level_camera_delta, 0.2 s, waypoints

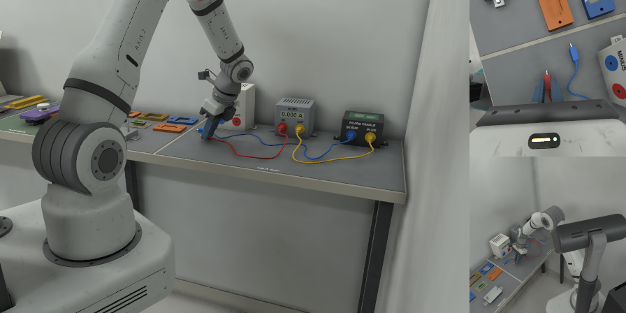R -74 374 1091, -36 91 22, 52 0 86, 12. Base. Camera 399, 0 38 93, 100 -1 0

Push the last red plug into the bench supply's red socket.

R500470499500514500488 B500500500
